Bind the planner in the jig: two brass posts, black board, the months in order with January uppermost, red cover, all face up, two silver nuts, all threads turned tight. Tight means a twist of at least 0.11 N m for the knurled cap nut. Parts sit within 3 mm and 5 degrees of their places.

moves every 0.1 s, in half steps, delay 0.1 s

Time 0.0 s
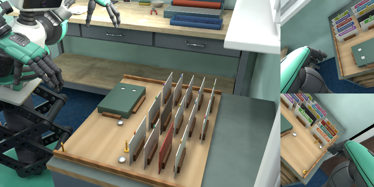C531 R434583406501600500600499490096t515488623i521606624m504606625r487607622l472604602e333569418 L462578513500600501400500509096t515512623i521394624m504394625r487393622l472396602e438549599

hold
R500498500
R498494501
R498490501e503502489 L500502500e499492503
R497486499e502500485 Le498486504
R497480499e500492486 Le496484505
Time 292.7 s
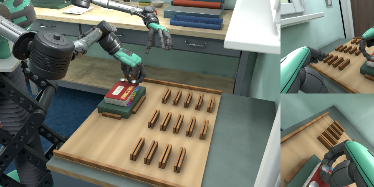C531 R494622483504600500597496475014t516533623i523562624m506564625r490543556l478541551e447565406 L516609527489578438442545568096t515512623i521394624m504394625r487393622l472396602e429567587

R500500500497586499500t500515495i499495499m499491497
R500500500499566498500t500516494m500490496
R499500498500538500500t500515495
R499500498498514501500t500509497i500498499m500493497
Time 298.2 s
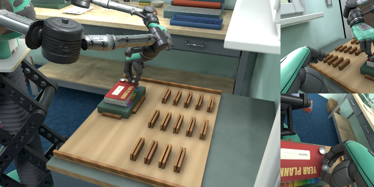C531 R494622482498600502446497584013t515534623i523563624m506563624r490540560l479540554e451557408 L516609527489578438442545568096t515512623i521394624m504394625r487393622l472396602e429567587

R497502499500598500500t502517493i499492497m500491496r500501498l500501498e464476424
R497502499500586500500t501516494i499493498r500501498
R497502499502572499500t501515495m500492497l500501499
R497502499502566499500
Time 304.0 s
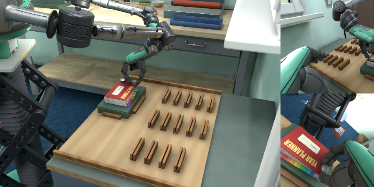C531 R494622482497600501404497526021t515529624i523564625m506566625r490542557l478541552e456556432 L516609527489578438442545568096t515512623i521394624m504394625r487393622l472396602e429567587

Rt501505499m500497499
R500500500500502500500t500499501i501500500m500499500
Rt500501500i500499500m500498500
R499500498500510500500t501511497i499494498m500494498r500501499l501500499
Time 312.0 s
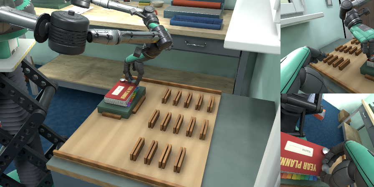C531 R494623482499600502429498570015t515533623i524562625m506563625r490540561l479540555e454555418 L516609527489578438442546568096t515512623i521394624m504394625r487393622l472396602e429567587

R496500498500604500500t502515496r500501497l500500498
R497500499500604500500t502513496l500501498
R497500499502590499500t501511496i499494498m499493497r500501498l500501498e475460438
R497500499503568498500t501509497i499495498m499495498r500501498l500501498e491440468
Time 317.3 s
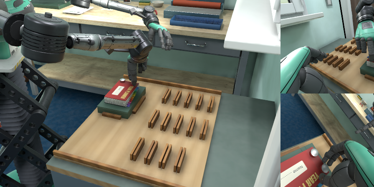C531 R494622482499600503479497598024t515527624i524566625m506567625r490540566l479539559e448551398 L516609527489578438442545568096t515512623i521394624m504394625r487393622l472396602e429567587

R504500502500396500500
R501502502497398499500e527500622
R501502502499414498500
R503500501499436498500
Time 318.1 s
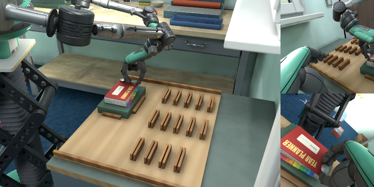C531 R494623482497600502404496527024t515527624i524566625m506567625r490540566l479539559e456555433 L516609527489578438442545568096t515512623i521394624m504394625r487393622l472396602e429567587

hold
hold
Rt500503501i500498501m500496500
Rt500504501i500497501m500495500
R500500500500502500500t500504500i500496500
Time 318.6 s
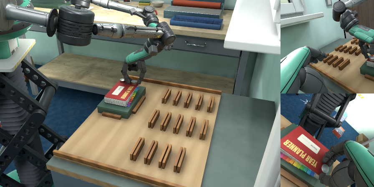C531 R494623482497600501404497527022t515528625i524566626m506565626r490540566l479539559e456555433 L516609527489578438442545568096t515512623i521394624m504394625r487393622l472396602e429567587

R500500500500506500500t501507498i499496499m500496499r500500499
R499498498500522500500t500501499i500498499m500499499r501500500
R499498498500542500500i500499500m500499499e499496449
R499500498500568500500t500501500m500498499
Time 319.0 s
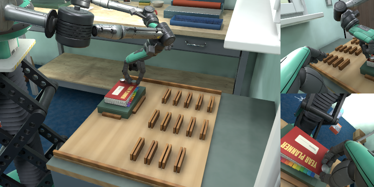C531 R494623482497600501408497538017t515531624i524562625m506563625r490540566l479539559e456555430 L516609527489578438442546568096t515512623i521394624m504394625r487393622l472396602e429567587

R498500497502590499500t501504499
R497500495502600499500t501508498i499497499m500496499r499500498l500500498e471498379
R498500497500602500500t502510497i499496498m500495498r499500497l501500497
R497500499500604500500t502508498i499496499e463482403
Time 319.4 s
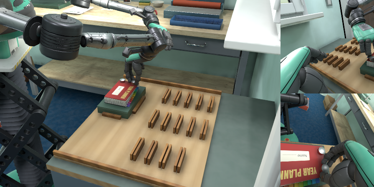C531 R494623482499600502450498587015t514532624i524562625m506563625r490540565l479539558e452554410 L516609527488578438442545568096t515512623i521394624m504394625r487393622l472396602e429567587

R497500499502600499500r500500497l501501497
R497498499502582499500t501509498r500500497e479452447
R496498500502564499500l500500498e494434475
R497500499502554499500t501508498r500500497l500500498e505424497
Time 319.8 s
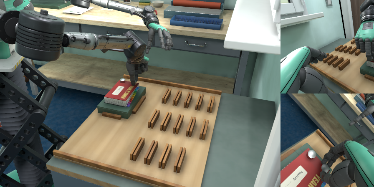C531 R494623482501600503515497599015t515532624i524562625m507563625r490540561l479540555e446548394 L516609527489578438442545568096t515512623i521394624m504394625r487393622l472396602e429567587

R497500499502550499500t501506498i500497499m500496499l500500498
R497500499500546500500t501505499i500498499m500497499r500501498l500501498
R497500499498544501500t501504499
R497500499501542502500t501503499r500502500l500501500
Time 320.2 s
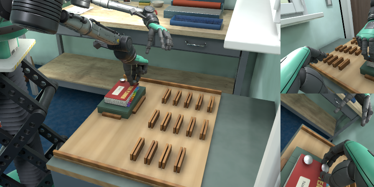C531 R493623482502600503548496588015t515532624i524562625m507563625r490540558l479540552e447534394 L516609527488578438442546568096t515512623i521394624m504394625r487393622l472396602e429567587

R498500501500542500500
R500500500500550500500t502505499
R500500500500572500500t502507498i499497499m499495498r500501499e499544498
R500500500500592500500t502509498i499496499m499494498r500501498l500500499
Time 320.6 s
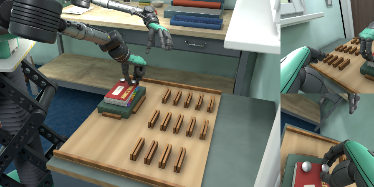C531 R493623482502600503576496565015t515532624i524562625m507563625r490542559l478541553e446538393 L516609527488578438442545568096t515512623i521394624m504394625r487393622l472396602e429567587

R501500502499602498500i499495499
R501498502497606499500l500501499e530538566
R501498502497606499500r499501499
R501500502497604499500t501507498m500496499e528534589
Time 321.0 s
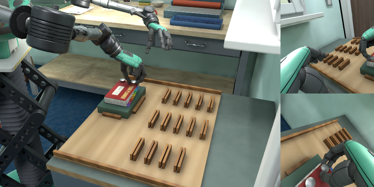C531 R493623483504600501600496496015t515532624i524562625m506562625r490543557l478542552e450547401 L516609527489578438442545568096t515512623i521394624m504394625r487393622l472396602e429567587

R501500502498604501500t500506498i499497499m500497499
R500498500498600501500t500504498i499498499m500498499r500499500l501499500e514534586
R499498498498582501500t501504499i500499499r500499501l501499501
R500498500498558501500r500499502l501499502
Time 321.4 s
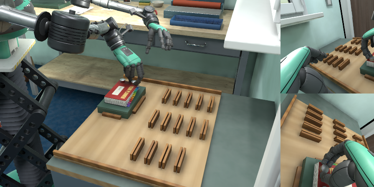C531 R494623483504600499572497430016t515531624i523562625m506562625r490543557l478541551e454555419 L516609527488578438442545568096t515512623i521394624m504394625r487393622l472396602e429567587

R500498500498530501500t501509498i499496499m500496499
R497498499t502513497i499495499m500495499r500500499l500501500
Rm500494498r500501498l500501499
Rt501511497l500501498
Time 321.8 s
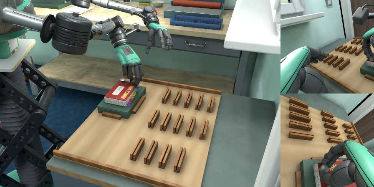C531 R494623483503600497557496418014t515533624i524562625m506562626r490542558l478541553e455558425 L516609527489578438442545568096t515512623i521394624m504394625r487393622l472396602e429567587

Rt500506498i499497499m500497498l500500499
Rt500502500i500499500m500499500r500500501l500500501
Rt500499500i500501500m500501500r500499501
R499498498500498500500t500499500i500501500m500502500
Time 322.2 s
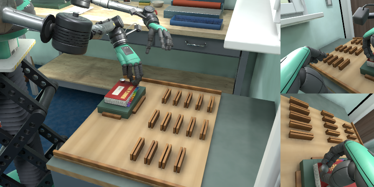C531 R494623483502600497557496418016t515531624i524562625m506563626r490543557l478542552e455558425 L516609527489578438442545568096t515512623i521394624m504394625r487393622l472396602e429567587

R499498498500494500500t500498500i500502500m500502500
R499498498500476500500t500498500i500503500m500503500
R500498500500454500500t500498500
R499496498500428500500i500501500m500502500r500500502l500499501e497468443
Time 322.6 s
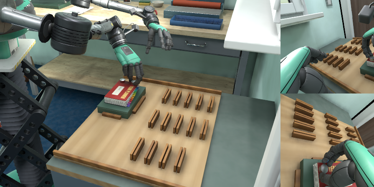C531 R494622483503600497567496426021t515529624i524565625m506566626r490542558l478542553e455557423 L516609527489578438442545568096t515512623i521394624m504394625r487393622l472396602e429567587

R498498497500410500500t500498500
R496498498501400502500r500497504l501498503e483462414
R496500498501398502500i500501500r500498504l501499503
R499500498501398502500e469466418
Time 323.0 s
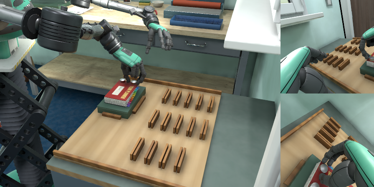C531 R493622483504600499599496484024t515527624i524566625m506567626r490540561l478540555e453550408 L516609527488578438442545568096t515512623i521394624m504394625r487393622l472396602e429567587

R499498498503398501500r500500502l500500502
R499498498503396501500r500500502e473460446
R499502498501402502500r500500502l500500502
R502498499503428501500r500500502e498444494
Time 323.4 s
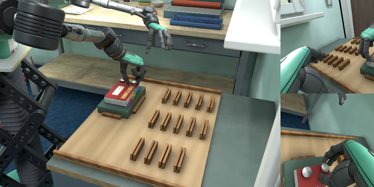C531 R493622482503600501582497558025t515527624i524567625m506567626r490540564l478540557e446542394 L516609527489578438442545568096t515512623i521394624m504394625r487393622l472396602e429567587

R504496500503450501500
R502498499501460502500
R502498499500462500500l501499501
R503498498502462499500e502502503
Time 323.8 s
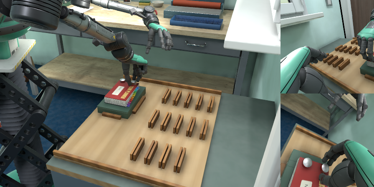C531 R493622482502600503554497584025t515527624i524567625m506567626r490540566l478540559e447531395 L516609527489578438442545568096t515512623i521394624m504394625r487393622l472396602e429567587

R503498501500458500500
R500500500500452500500e488580477
R499500498500448500500e488586484
R500500496500448500500e492576498
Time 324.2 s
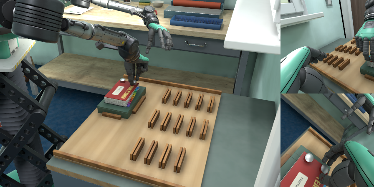C531 R494622482501600503524497597025t515527624i524567625m506567626r490540566l479539559e447538394 L516609527489578438442545568096t515512623i521394624m504394625r487393622l472396602e429567587

R500502500500432500500
R503498501500412500500
R504498502501400502500
R504500502500396500500
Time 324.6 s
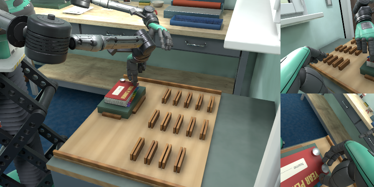C531 R494622482499600503469497595025t515527624i524567625m506567626r490540566l479539559e448552399 L516609527489578438442545568096t515512623i521394624m504394625r487393622l472396602e429567587

R501500502500396500500e534506614
R501502502500398500500
R502500503499416498500
R501502502497438499500
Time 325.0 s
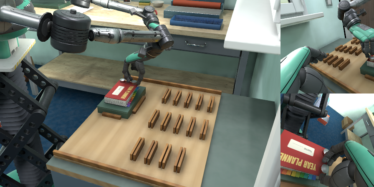C531 R494622482497600504412495548025t515527624i524567625m506567626r490540566l479539559e455555422 L516609527489578438442545568096t515512623i521394624m504394625r487393622l472396602e429567587

R502500499496462498500
hold
R501500497499496498500
hold
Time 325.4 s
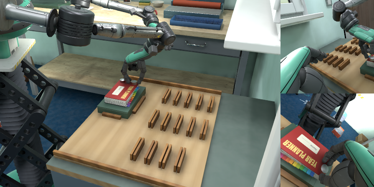C531 R494623482497600501404497527025t515527624i524567625m506567626r490540566l479539559e456555433 L516609527489578438442545568096t515512623i521394624m504394625r487393622l472396602e429567587

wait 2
Rt500504500i500496500m500495500
Rt501505499i500498500m500497499
R500500500500502500500t501515496i499493498m500493497r500501498l500500498
R500500500500506500500t500500499i500499500m500499500r500501500l501500500
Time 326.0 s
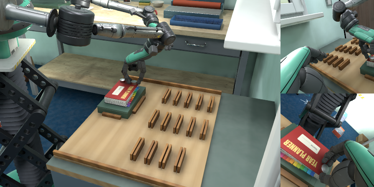C531 R494623482497600501404497526019t515530624i524564625m506564625r490540566l479539559e456555433 L516609527489578438442545568096t515512623i521394624m504394625r487393622l472396602e429567587

R499498498500522500500t500507498i500496499m500495499r500500499l500500499e502494473
R499498498500542500500t502515495i499492498m500491497r500500497l500501498
R498500497500568500500t503523492i498489497m500488495l500500497
R498500497500590500500t503520493i498491497m499489495r500500497l501501497e482502389
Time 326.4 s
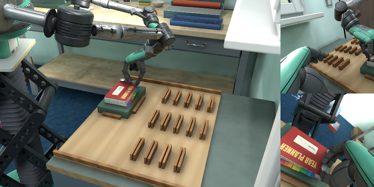C531 R494623482497600501409497542014t515533623i524562625m506563625r490540564l479539558e456554427 L516609527489578438442546568096t515512623i521394624m504394625r487393622l472396602e429567587

R498500497500600500500t502518494m499490496r500500497
R496500498502604499500t502515495i499493498m500491497l501501498e465490388
R496500498502604499500t502513496i499494498m500493497r500500497l500500498
R496500498502600499500t501511497i499495499m500494498l500500498e467470421
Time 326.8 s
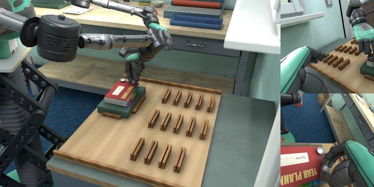C531 R494623482499600502459497591013t515533623i523561625m506562625r490540560l479540554e450554404 L516609527489578438442545568096t515512623i521394624m504394625r487393622l472396602e429567587

R497500499502582499500t501509498i499496499m500494498r500501497l500500498e481452451
R497500499502562499500t501508498i499497499m500495498l500501498e496436479
R497502499500554500500t501507498m500496498e506426498
R499502498500552500500t501505498i500498499r500501499l500501499
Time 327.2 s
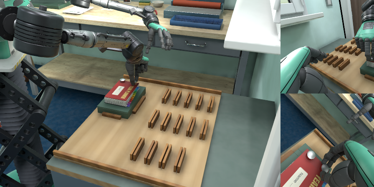C531 R494623482501600503519496598014t515533624i523562625m506563625r490541557l479541552e446544393 L516609527489578438442546568096t515512623i521394624m504394625r487393622l472396602e429567587

R499500498500546500500t501505499r499502499
R497500499500542500500t501506498
R497502499500542500500t502510497i499495499m500494498
R498500501500542500500m500493498
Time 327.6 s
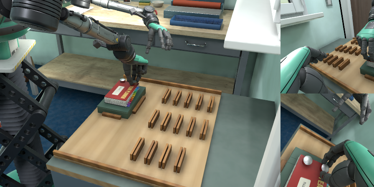C531 R493623482502600503552496586015t515533624i524562625m506563625r490543556l478542551e447532395 L516609527489578438442545568096t515512623i521394624m504394625r487393622l472396602e429567587

R498500501498546501500t502510497m500493497
R500502500498568501500e499542498
R500502500500590500500
R501500502499602498500t501509498e521546544
